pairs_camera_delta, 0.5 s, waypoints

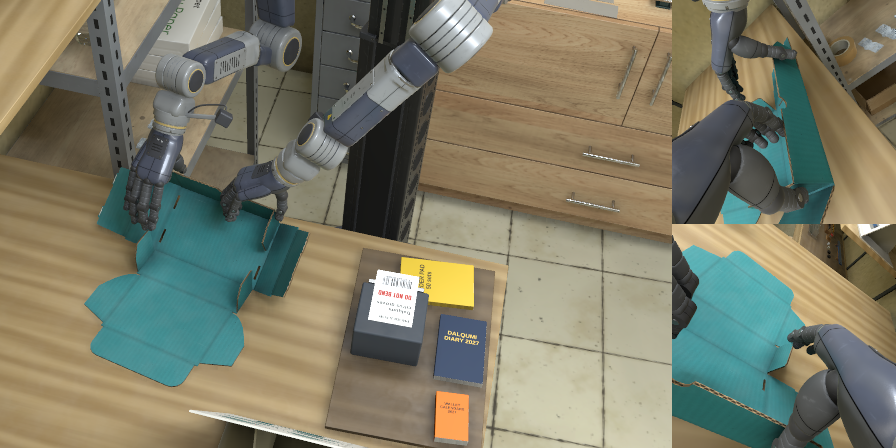R -311 -45 1659, -1 65 76, -43 68 -59, 96, tips 0 -27 114, 22 116 120, 8 116 125, -13 117 118, -31 111 98. L -143 -25 1628, -6 67 74, 97 20 -10, 64, tips 15 -7 124, 21 -86 125, 4 -86 125, -13 -86 122, -27 -89 109. Base. Camera 2174, 6 -67 -74

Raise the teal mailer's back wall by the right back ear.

R: position x=-4 y=+0 z=-2 rotation rx=+0.7 ry=-1.6 rz=-2.6 thumb thumb_x=+0 thumb_y=-1 thumb_z=-1 index index_x=+0 index_y=+0 index_z=+0 middle middle_x=+0 middle_y=+0 middle_z=+0 ring ring_x=+0 ring_y=+0 ring_z=-1 little little_x=+0 little_y=+1 little_z=-1 | L: position x=-33 y=+20 z=+37 rotation rx=+0.0 ry=+0.1 rz=+0.0 grip=+1 thumb thumb_x=+0 thumb_y=+0 thumb_z=+0 index index_x=+0 index_y=+0 index_z=+0 middle middle_x=+0 middle_y=+0 middle_z=+0 ring ring_x=+0 ring_y=+0 ring_z=+0 little little_x=-1 little_y=-1 little_z=+0 | base forward=+0 left=+0 turn_left=+0.0
